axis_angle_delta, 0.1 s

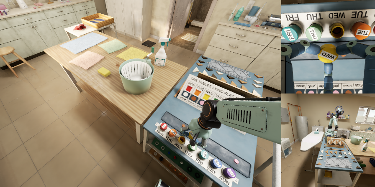R 347 153 91, 0 -1 -100, 57 82 -1, 33, tips 0 -25 132, 21 13 131, -21 13 131. Base. Camera 38 256 665, 51 38 -77, 60 -80 0

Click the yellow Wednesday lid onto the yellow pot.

position: -0.4 2.3 -2.1; rotation: 0.33 -0.05 0.94 2.1; gripper: 1.8; thumb: 0.0 1.6 -1.1; index: -2.1 -1.3 -1.7; middle: 2.2 -1.3 -1.7
base: 0.0 0.0 0.0
